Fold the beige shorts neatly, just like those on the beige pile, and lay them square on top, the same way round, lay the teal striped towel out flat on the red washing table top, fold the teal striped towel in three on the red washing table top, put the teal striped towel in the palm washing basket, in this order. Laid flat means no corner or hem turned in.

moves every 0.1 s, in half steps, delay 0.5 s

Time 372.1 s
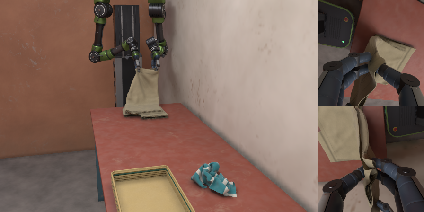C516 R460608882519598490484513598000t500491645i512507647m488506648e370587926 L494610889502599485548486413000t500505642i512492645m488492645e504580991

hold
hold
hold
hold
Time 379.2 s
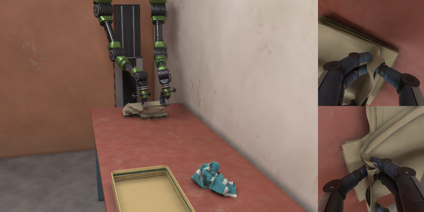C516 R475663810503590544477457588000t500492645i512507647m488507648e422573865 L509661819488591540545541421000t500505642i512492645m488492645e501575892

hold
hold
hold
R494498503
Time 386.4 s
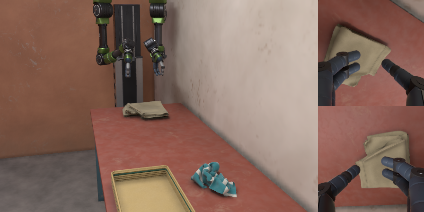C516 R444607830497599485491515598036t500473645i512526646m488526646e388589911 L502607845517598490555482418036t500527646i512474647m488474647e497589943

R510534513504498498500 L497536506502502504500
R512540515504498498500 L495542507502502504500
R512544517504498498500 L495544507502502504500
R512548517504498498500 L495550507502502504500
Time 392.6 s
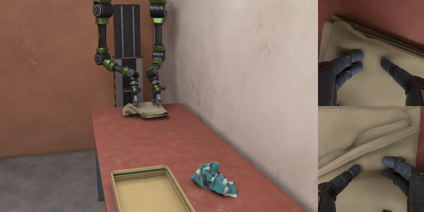C516 R456667844505600501483500599036t500474646i512527647m488527647e385589913 L495667853500600500550500413029t500525646i512479646m488479646e498589950

R494446503496516500500i500497499 L501448506496492500500t500503500
R486444502496518500500 L501446508494490499500t500501500
R482442502494518499500 L503444512494488499500
R476442503494518499500 L504444514494488499500
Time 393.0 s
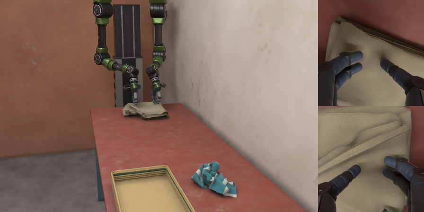C516 R455660845505600501484500599037t500474646i512530647m488527647e383589914 L495661853500600500550500413029t500524646i512478646m488478647e498588952

R472442503494520501500 L504442516494488499500
R466444504494520501500 L506442515494488499500
R462444502494520501500 L508444517494488499500
R458446503494520501500 L508446519494488499500
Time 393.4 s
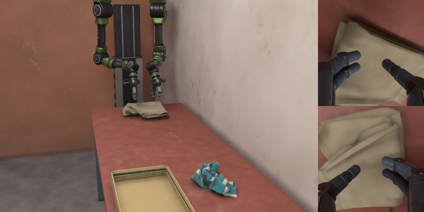C516 R454651845505600498494502600036t500473646i512526647m488526647e382588915 L495652854501600497554497416036t500527646i512474646m488474647e499588955

R456450503496518500500 L508448519494488499500
R456454503496518500500 L508450519494490501500
R456458503496516500500 L508454519496490500500
R458462503496514500500 L510458519496492498500
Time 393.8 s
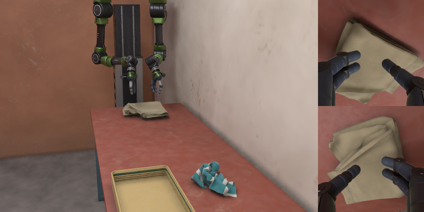C516 R449640845506600494506506600036t500473646i512526646m488526647e378588918 L496641856502600493560494421036t500527646i512474646m488474647e500587959

R460468501496512500500 L508462517496492498500
R464472502496512500500 L508468515496494498500
R470478501496510500500 L506474513498494500500
R480486502 L503484510
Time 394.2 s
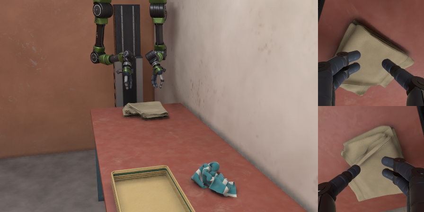C516 R440630845505599490518509598036t500473646i512526646m488526647e374586922 L498631860502599489566490426036t500527646i512474646m488474647e501586963

R490494501 L503492506500498500500
L500498502
hold
hold
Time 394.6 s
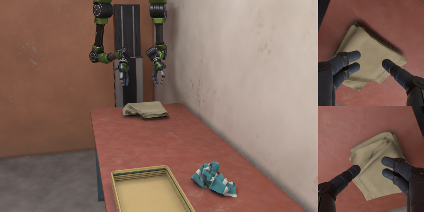C516 R434626845504599487525511596036t500473646i512526646m488526647e372586924 L499626862503599487569488429036t500527646i512474646m488474647e501586965

hold
B492498504
B479496510
B464493516
B453490520
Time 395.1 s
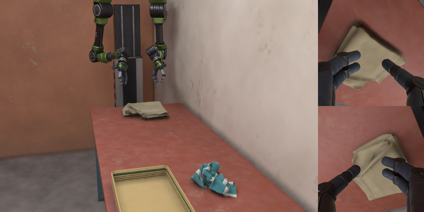C516 R432624845504599487526512596036t500473646i512526646m488526647e371585926 L500624863503599487570488430036t500527646i512474646m488474647e501585966

B446488523
B445488525
B447489524
B454490521
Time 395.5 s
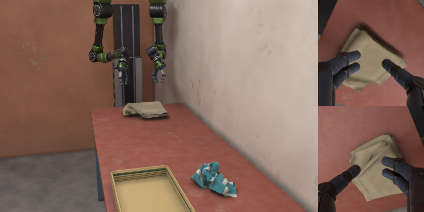C516 R432625851504599487524511596036t500473646i512526646m488526647e367585931 L498625871503599488572489432036t500527646i512474646m488474647e497585976

B466492516
B480495510
B492498504
B497496505
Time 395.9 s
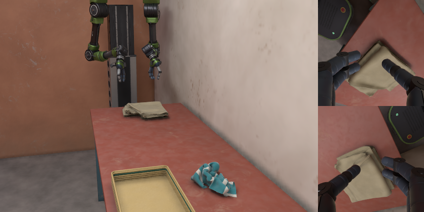C516 R425624874505599487517512598036t500473646i512526646m488526647e356585947 L490624899505599487577488437036t500527646i512474646m488474647e482585999

B494490510
B489483516
B485476522
B481469529
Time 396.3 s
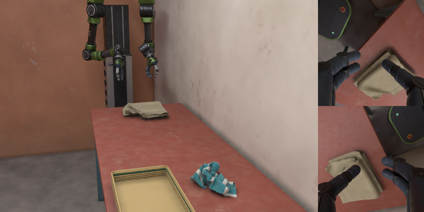C516 R422624882506599487513512598036t500473646i512526646m488526647e351585953 L486624909505599487579488440036t500527646i512474646m488474647e474586999

B477464534
B475459539
B473454544
B471449548
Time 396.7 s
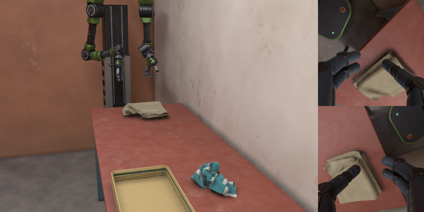C516 R421625882505599488510512599036t500473646i512526646m488526647e347585952 L484625911505599488581489443036t500527646i512474646m488474647e469585999

L498500498 B469446551
B468443553
B466441555
B465440557
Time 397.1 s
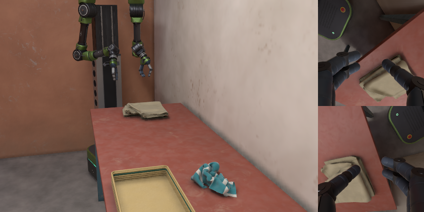C516 R411624886507599488499512599036t500473646i512526646m488526647e332585947 L470624922507599488587488452036t500527646i512474646m488474647e447585999

B465440557
B466440557
B466440556
B467442554
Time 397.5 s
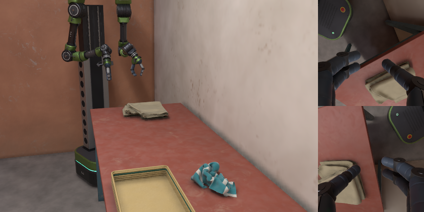C516 R398624888509599489483512598036t500473646i512526646m488526647e311585936 L451624933509599489593488466036t500527646i512474646m488474647e413585999

B468445552
B470448549
B472452545
B474457541
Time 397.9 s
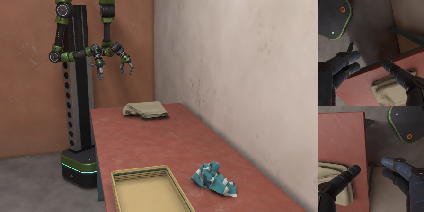C516 R382624888511599491464512593036t500473646i512526646m488526647e285585916 L425624942511599491598488485036t500527646i512474646m488474647e365585999

B477463536
B481468531
B484474525
B488480519
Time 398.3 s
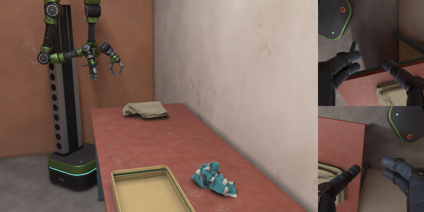C516 R369624885512599493451512586036t500473646i512526646m488526647e269585898 L403624945512599493599488500036t500527646i512474646m488474647e332585999

B492487513
B496493506
B498497502
B499494504
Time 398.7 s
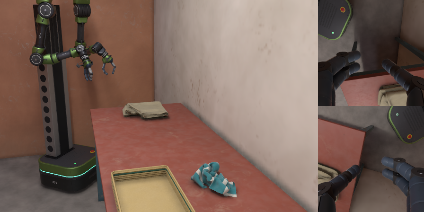C516 R362624882513599495442512581036t500473646i512526646m488526647e261585886 L390624946513599494599488510036t500527646i512474646m488474647e311585999

B499487508
B498480512
B497474515
B497467519
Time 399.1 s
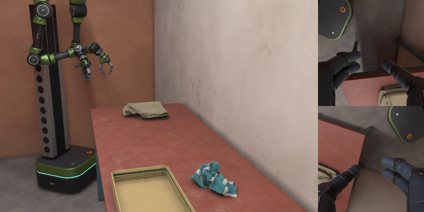C516 R360624881513599495440512579036t500473646i512526646m488526647e259585883 L386624946513599495598488512036t500527646i512474646m488474647e306585999

B496461522
B496456526
B496452529
B496448531
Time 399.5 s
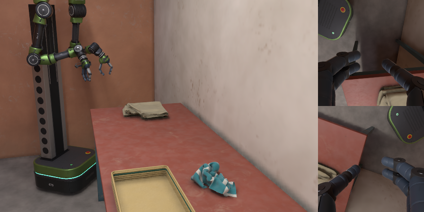C516 R359624878513599495438512577036t500473646i512526646m488526647e257585875 L384624943513599495598488516036t500527646i512474646m488474647e301586999

B495444533
B495440536
B495437538
B495435538
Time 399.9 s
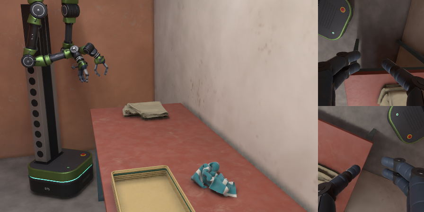C516 R356624868513599496433512573036t500473646i512526646m488526647e256585861 L376624934513599496597488522036t500527646i512474646m488474647e292585992

B495433539
B495432540
B495432540
B495433540
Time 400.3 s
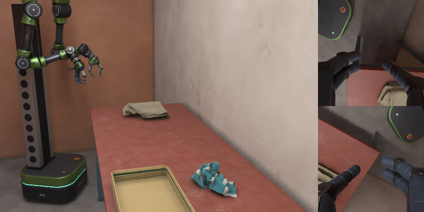C516 R354624852514599497425512565036t500473646i512526646m488526647e255585836 L367624921513599497594488533036t500527646i512474646m488474647e277585970

B495434540
B495436538
B495438536
B495441535
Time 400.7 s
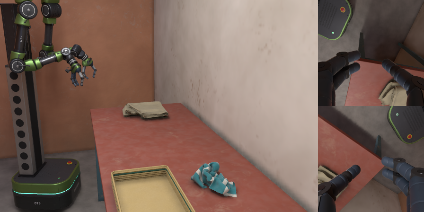C516 R353624834514599499418512556036t500473646i512526646m488526647e257585806 L358624903514599499589488544036t500527646i512474646m488474647e262585942

B495444533
B496449531
B496453528
B496458525
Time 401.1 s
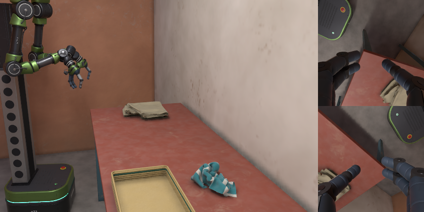C516 R355624816514599501412512546036t500473646i512526646m488526647e262585776 L351624885514599501583488554036t500527646i512474646m488474647e252585912

B496464521
B497470518
B498476514
B498482510
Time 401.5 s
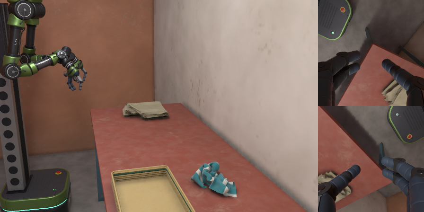C516 R358624799514599503407512536036t500473646i512526646m488526647e272585747 L347624868514599502577488563036t500527646i512474646m488474647e244585881

B499489507
hold
B501498500
B502495499
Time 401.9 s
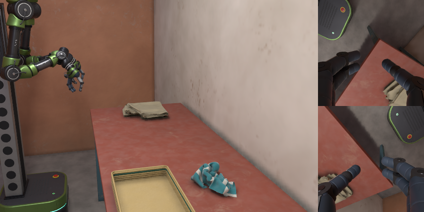C516 R361624791514599503405512530036t500473646i512526646m488526647e277585734 L345624859513599503573488567036t500527646i512474646m488474647e242585866

B504491499
B507488499
B509484498
B510480498
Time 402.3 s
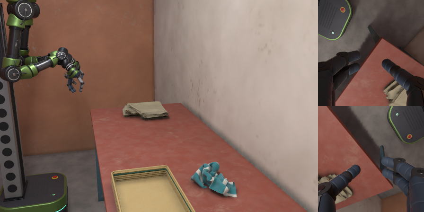C516 R361624790514599503405512529036t500473646i512526646m488526647e279585731 L345624857513599503572488568036t500527646i512474646m488474647e242585862

B512476497
B514473497
B516470497
B517466496
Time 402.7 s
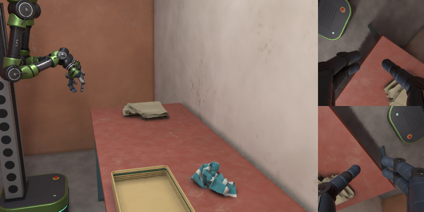C516 R365624786514599503405512530036t500473646i512526646m488526647e283585727 L349624853514599503573488568036t500527646i512474646m488474647e246585858

B519463496
B521460496
B522457495
B523454494
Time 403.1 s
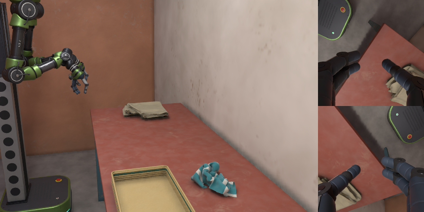C516 R373624776514599503405512530036t500473646i512526646m488526647e288585720 L357624844513599503573488567036t500527646i512474646m488474647e253585852

B525452494
B526449495
B527447495
B529445494
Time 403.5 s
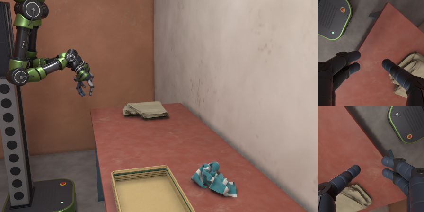C516 R387624759514599503406512532036t500473646i512526646m488526647e303585702 L373624827513599503574488566036t500527646i512474646m488474647e270585834

B530442493
B530440493
B531439493
B532438493
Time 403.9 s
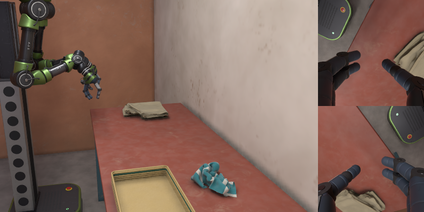C516 R401624741514599503406512533036t500473646i512526646m488526647e314585688 L388624809513599502575488565036t500527646i512474646m488474647e283585821

B533437493
B533436493
B533434493
B534434493
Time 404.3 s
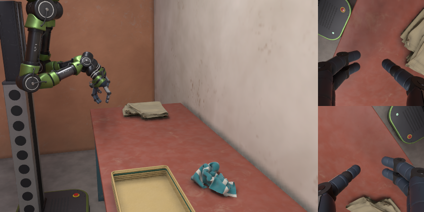C516 R422624714514599502407512535036t500473646i512526646m488526647e336585660 L411624782513599502577488563036t500527646i512474646m488474647e308585794

B534434492
B534434492
B534433493
B534434493
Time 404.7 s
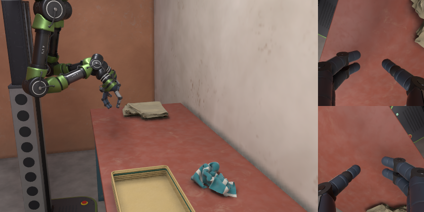C516 R442624687514599502408512537036t500473646i512526646m488526647e355585635 L432624756513599502578488561036t500527646i512474646m488474647e329585769

B533434493
B533435493
B533436493
B532438493
